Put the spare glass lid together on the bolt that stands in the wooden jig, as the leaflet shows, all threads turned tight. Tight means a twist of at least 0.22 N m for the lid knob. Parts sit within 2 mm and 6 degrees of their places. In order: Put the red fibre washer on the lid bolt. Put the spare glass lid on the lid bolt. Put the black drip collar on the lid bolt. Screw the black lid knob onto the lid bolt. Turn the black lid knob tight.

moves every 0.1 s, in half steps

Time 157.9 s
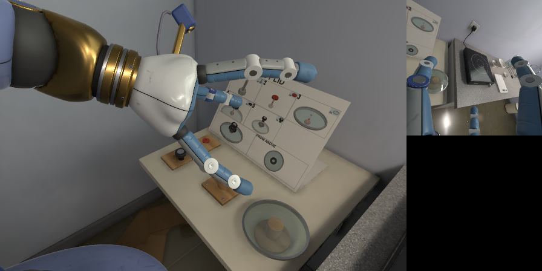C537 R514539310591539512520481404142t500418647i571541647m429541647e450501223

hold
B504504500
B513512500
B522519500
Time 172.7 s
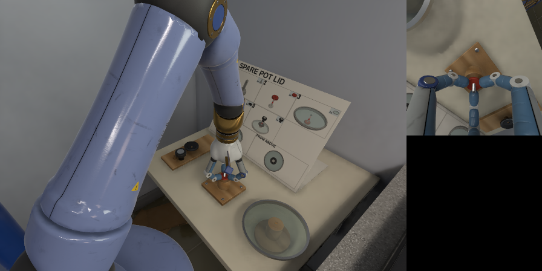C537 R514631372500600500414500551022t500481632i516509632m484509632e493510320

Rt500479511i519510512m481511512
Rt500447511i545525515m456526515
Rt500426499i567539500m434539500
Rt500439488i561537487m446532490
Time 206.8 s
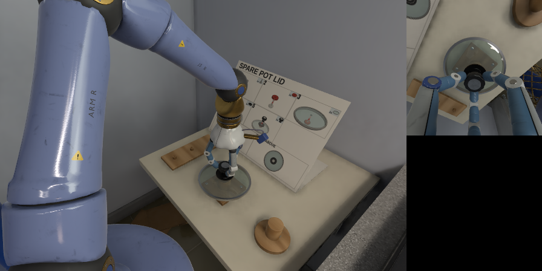C537 R514620372500600499433500426036t500474646i522514646m476513646e461510333

R500502500500440500500t500498500i502500500m499501500
R502500499500402500500t500497500i502500500m499501500
R500498500500384500500t500497500i503501500m497502500
R500498500501382502500m498502500
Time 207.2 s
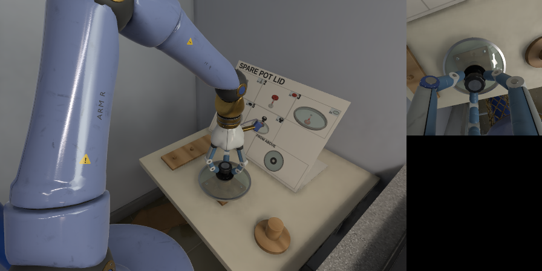C537 R514620373501600500499500400043t500471646i525515646m474514646e466508330

R499498498499384503500
R500498500498384501500t500499500i502501500e522494485
R500500500500384500500t500498501
R500500500501382502500
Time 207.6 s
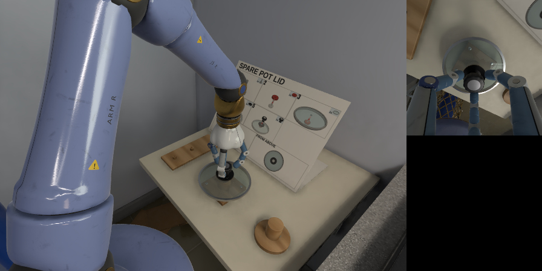C537 R514620372501600499576499435046t500469646i527516647m473515647e471506326

R502498499501382502500m499501500
R502498499499382503500t500499500
R500498500499382503500
R500498500501384502500
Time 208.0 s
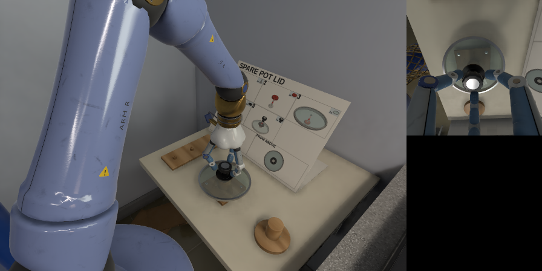C537 R514619373500600499598500518048t500468647i527516647m472516647e477505322

R500500500501384502500
R500500500501382502500
R500498500501382502500
R500498500500382500500
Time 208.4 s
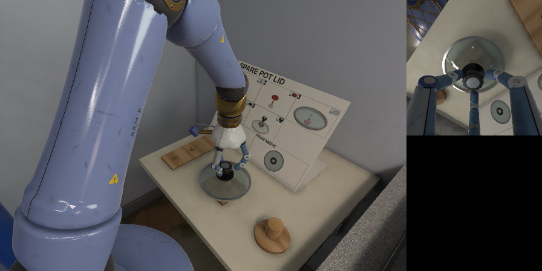C537 R515619372500600500548500588048t500468647i527516647m472516647e483505318

R500500500500384500500
R500500500499384503500e518502491
R499498498499382503500
R500498500500382500500
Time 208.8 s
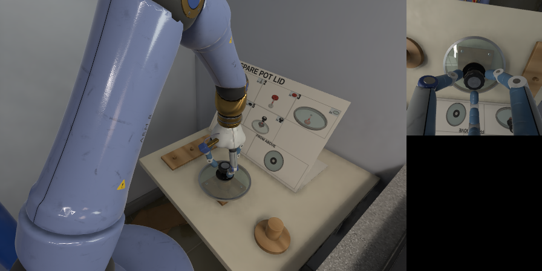C537 R514619372500600499463501593048t500468647i527516647m472516647e487505316

R500500500500382500500
R500500500501384502500
R500498500501384502500
R500498500500390500500
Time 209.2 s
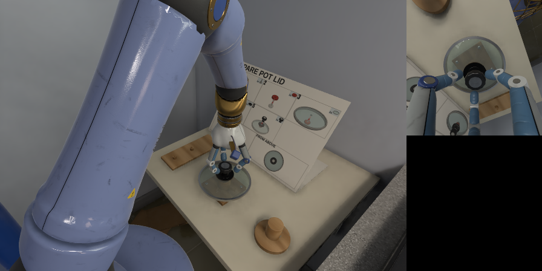C537 R515619372500600500405500531048t500468647i527516647m472516647e493506313

R500500500500432500500
R500500500500476500500
hold
hold
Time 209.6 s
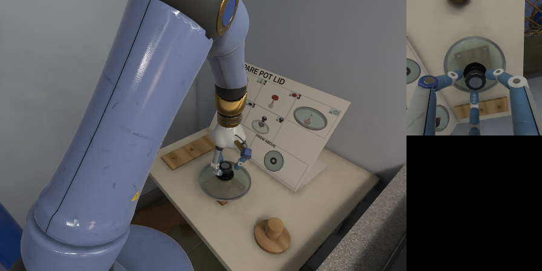C537 R515619373501600500401501511048t500468647i527516647m472516647e495506312

R499500496
R496502495
hold
hold
hold
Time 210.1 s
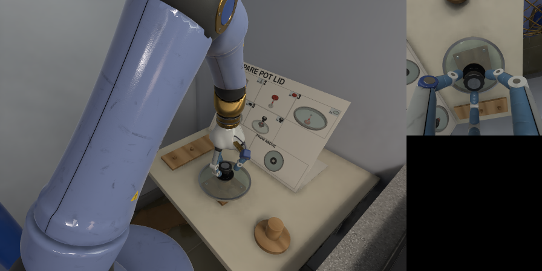C537 R514619372501600500401501511048t500468647i527516647m472516647e494506311

R500498500500502500500t500505500i495497500m505497500
R500500500500504500500t500511500i490494500m509494500
R500500500500508500500t500512500i490494500m510494500
R499500498500514500500t500502499i497498499m504498499
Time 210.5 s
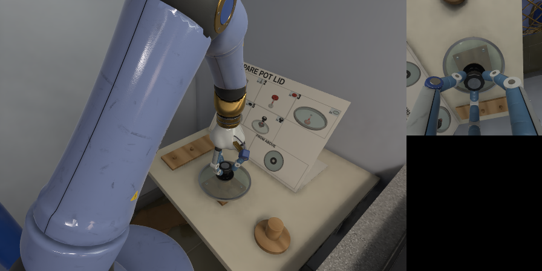C537 R514619372501600500401501516035t500475648i522513648m478513648e494506311

R500500500500524500500t500506496i490494494m509495495
R500502500500540500500t500512494i483491491m515490491
R500502500500562500500t500510496i487493494m511492494
R499502498500586500500
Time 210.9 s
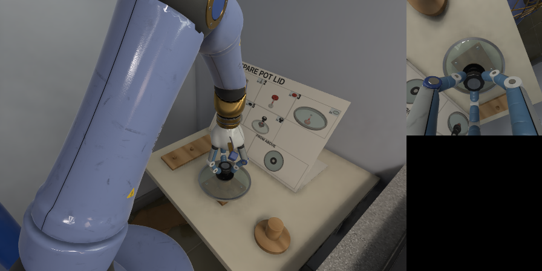C537 R514619372500600500414500551033t500475646i521512646m479513646e492505313

R500502500500600500500t500510496i487494494m511492494
R500502500499604498500t500511496i485492493m514491494
R502502499499606498500t500513495i483491492m516490492
R502502499500604500500i482491491
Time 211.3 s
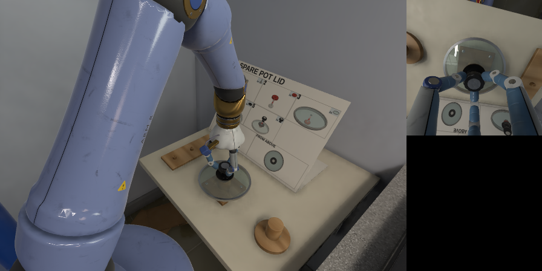C537 R514619372500600499475501597033t500476646i521512646m479513646e488505315

R502502499500604500500
R502502499499604498500
R500502500499606498500
R501502497500606500500
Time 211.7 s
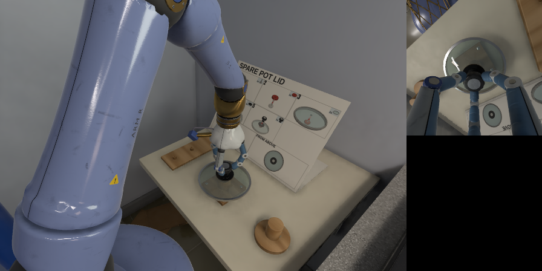C537 R514619372500600499551501586033t500475646i521512646m479513646e483505318

R501502497500604500500
R502502499499604498500
R502502499499604498500
R501502497499604498500
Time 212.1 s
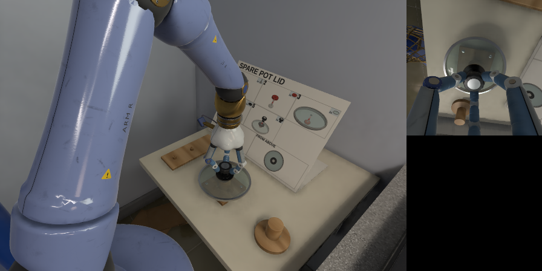C537 R514619372500600500597500525033t500475646i521512646m479512646e479505321

R501502497499604498500
R501504497499604498500
R501504497499606498500
R501502497499604498500m516489492
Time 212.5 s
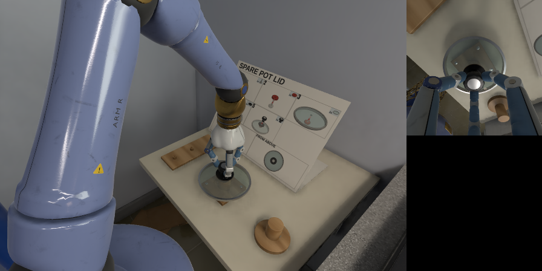C537 R514619372500600500586500449033t500475646i521512646m479512646e474505324

R499502498499604498500
R499502498499604498500
R501504497499604498500
R502504499499604498500
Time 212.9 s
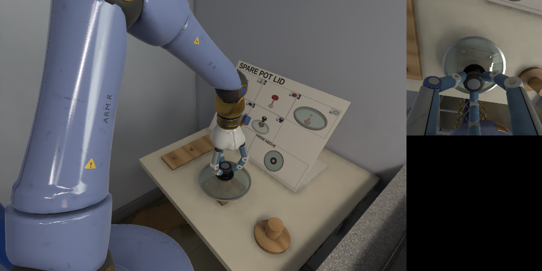C537 R514620372500600500525500403033t500475646i521512646m478512646e469506327

R500502500499606498500
R500502500499604498500
R500502500500604500500
R502504499500604500500
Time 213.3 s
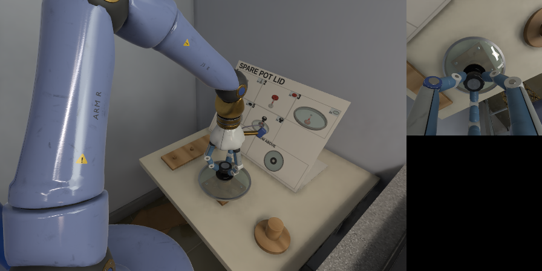C537 R514620372500600500449500414033t500475646i520512646m478512646e464508330

R502504499499582498500
R500502500497540499500
hold
hold
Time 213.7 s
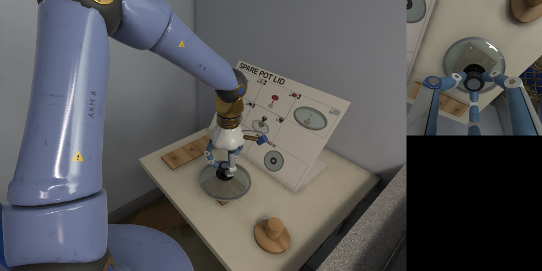C537 R514620372500600499427500431033t500475646i520512646m478512646e461510332

R500500500500500500500
hold
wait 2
R502502499500496500500t500512495i486492493m514491493
R502502499500492500500t500505498i494497498m506496498e498504505
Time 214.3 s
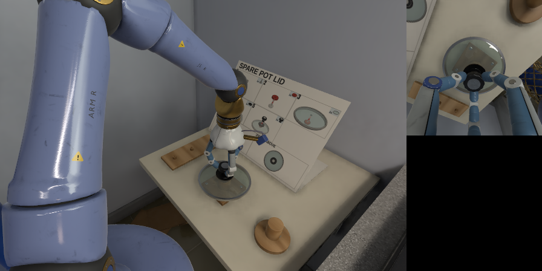C537 R514620372500600500428500430033t500475646i520512646m478512646e461510332

R502502499500486500500t500499500i501500500m500501500e494506507
R500502500500476500500i501500500m500501500
R500502500500440500500t500498500i502500500m499501500
R500502500501402502500t500497500i502500500m499501500
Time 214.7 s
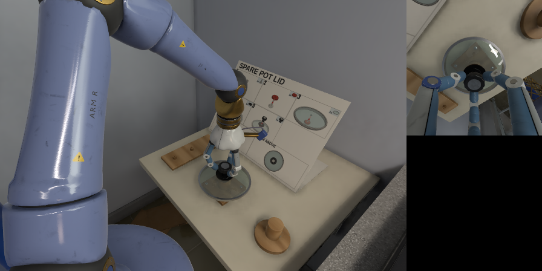C537 R514620372500600500455500410038t500473646i523514646m476513646e462510332

R500500500499386503500t500496500i503501500m497502500
R500500500500382500500i503501500
R500500500500382500500
R499498498501384502500t500499500i502501500
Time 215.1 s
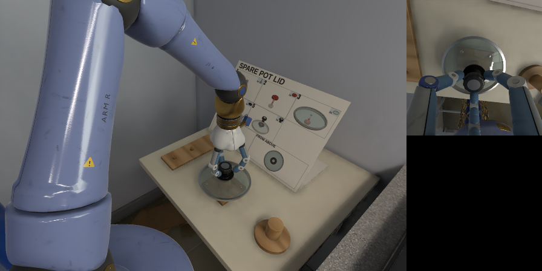C537 R514620372500600499541499409044t500470646i525515646m473515646e468507328

R500498500501384502500t500499500i502501500m499501500
R500498500501382502500e521494487
R500498500501382502500t500499500
R499500498501384502500
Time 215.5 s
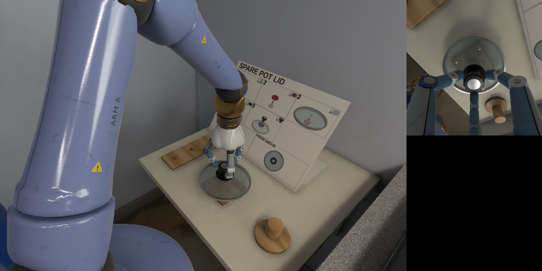C537 R514620372500600500597500474047t500469646i527515646m473516646e473505324

R499500498500384500500
R500500500500382500500
R500498500501382502500
R500498500499384503500
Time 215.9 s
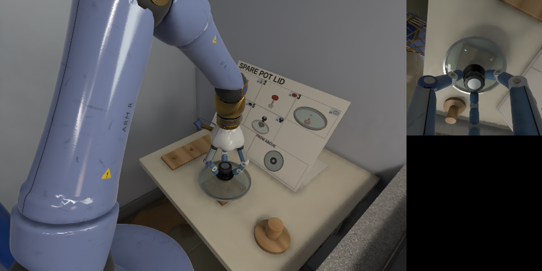C537 R514620372500600500581500558047t500468646i527515646m473516646e479505321

R500500500499384503500
R500500500501384502500
R502500499501382502500
R500498500500382500500
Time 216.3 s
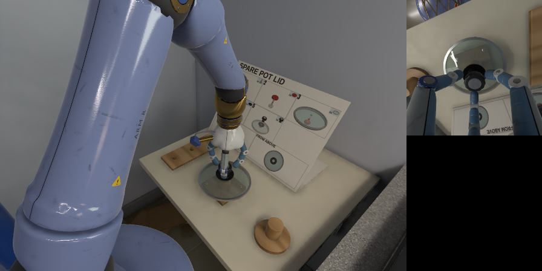C537 R514619372500600499507501600047t500468646i527515646m473516646e484505318

R498500501500384500500
R499500498501384502500
R499498498501382502500
R500498500501382502500
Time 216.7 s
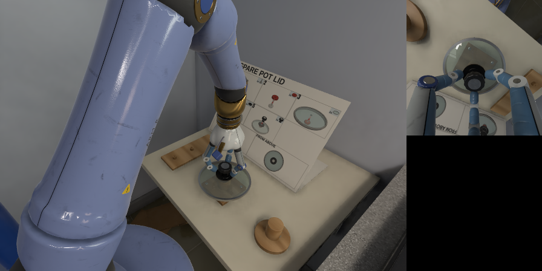C537 R514619372500600500427500569047t500468646i527515646m473516646e490505314

R500500500501382502500
R500500500500390500500e520506490
R500500500500432500500
R500498500500476500500
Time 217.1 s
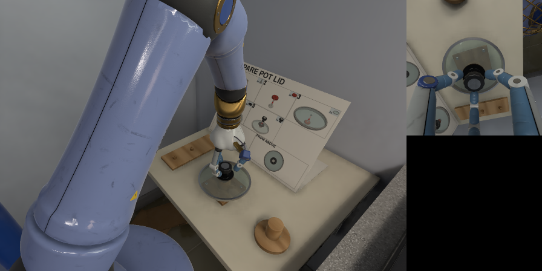C537 R514619372500600499401500512047t500468646i527515646m473516646e494506312

hold
hold
Rt500501500i498499500m502499500
R500500500500504500500t500507500i494497500m507496500
R500500500500506500500t500511500i490495500m510494500
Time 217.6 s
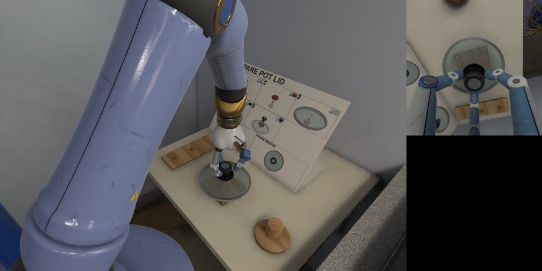C537 R514619372500600500401500513043t500471646i525514646m475515646e494506312

R500500500500510500500t500510500i491495500m509495500
R500500500500518500500t500501499i497498498m504498498
R499502498500534500500t500504497i491495495m509494495
R499502498500552500500t500509495i485492492m514491492
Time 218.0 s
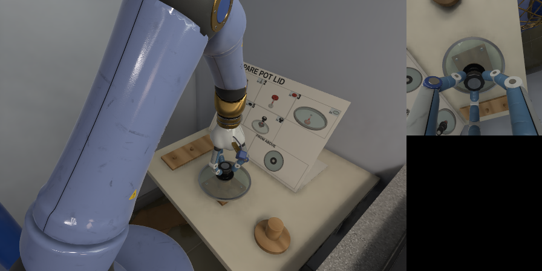C537 R514619372500600500404500527035t500474646i522512646m478513646e493506312

R500500500500574500500t500511495m514491492
R500500500499594498500t500511495i484493493m515491492
R500500500499602498500t500512495i483492492m516490492
R500500500500604500500
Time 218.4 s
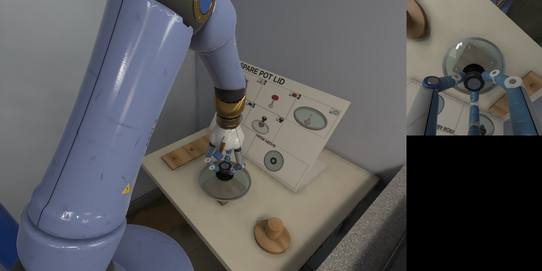C537 R514619372500600500440500580033t500475645i522512646m479513646e489505315

R502502499500604500500
R502502499499606498500
R500502500499604498500
R499504498500604500500
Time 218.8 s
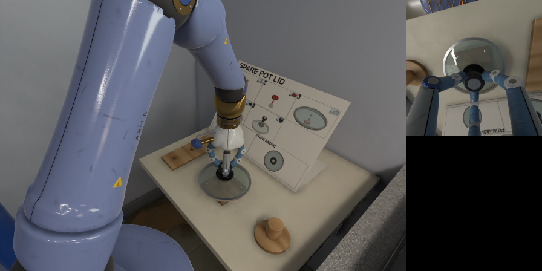C537 R514620372500600500515500599033t500475645i521511645m479512646e485505317

R501502497500604500500
R501502497499604498500
R500502500499606498500m515489492
R500502500500606500500
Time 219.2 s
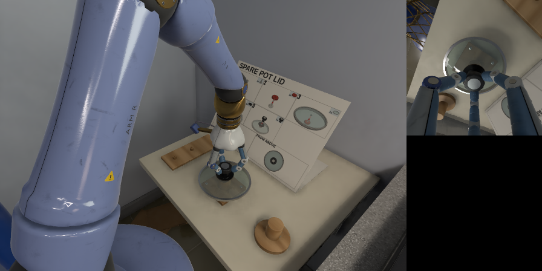C537 R514620372500600500580500559033t500475645i521511645m479512646e480505320

R502502499500604500500
R501502497499604498500
R499502498499604498500
R500502500499604498500
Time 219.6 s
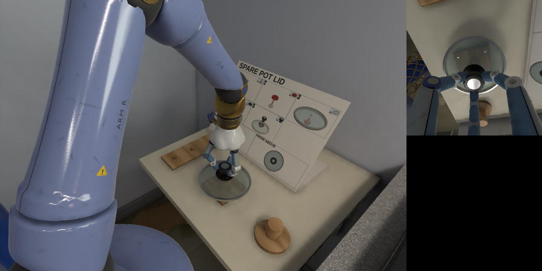C537 R514620372500600500599500485033t500475645i521511645m479512646e476505323

R502504499500604500500
R500502500500604500500
R499502498497604499500
R500502500497604499500
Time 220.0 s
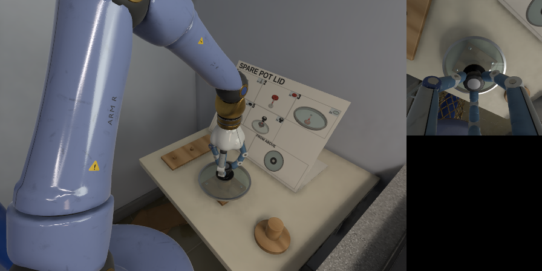C537 R514620372500600500559500419033t500475645i521511645m479512646e471506326

R500502500499604498500
R502504499499604498500
R502502499499604498500
R500502500500604500500
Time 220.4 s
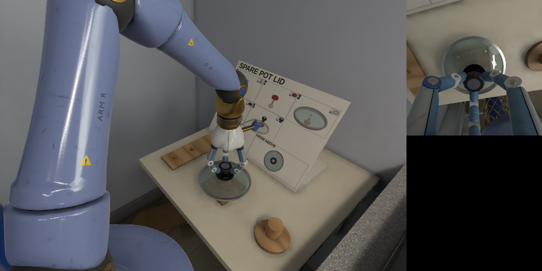C537 R514620372500600499485499401033t500475645i521512645m478512646e466508330

R500502500500606500500
R502502499499598498500
R500502500499562498500
hold
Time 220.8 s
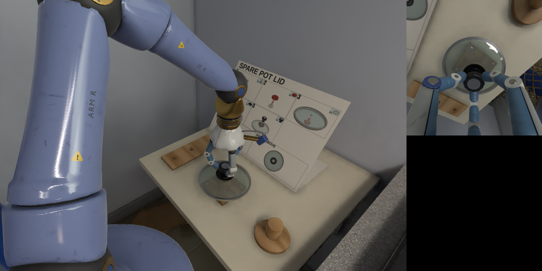C537 R514620372500600500428500431033t500475645i521512645m479512646e461510333

R502502499
hold
Rt500509497i488494495m512492495
R502502499500496500500t500503499i496498499m504497499
R502502499498492501500t500499500i501500500m499500500e494506507
